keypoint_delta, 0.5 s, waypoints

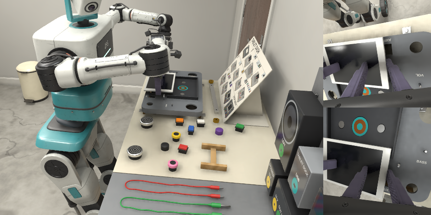R 1 633 1214, 4 95 32, -11 32 -94, 49. L 16 630 1370, -3 95 -31, 10 31 94, 48. Base. Camera 720, 1 52 85, 100 -2 0

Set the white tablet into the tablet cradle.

R502508505500497503501497512 L501512494499498489499497499 B500500500
